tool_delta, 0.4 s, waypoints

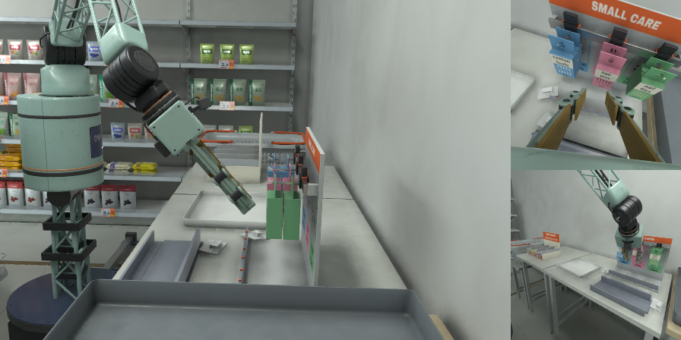R -25 290 992, 65 76 4, 13 -7 -99, 52. Base. Camera 458, 0 22 97, 100 -2 0

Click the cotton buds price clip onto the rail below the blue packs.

R490356560513502475500 B500500500
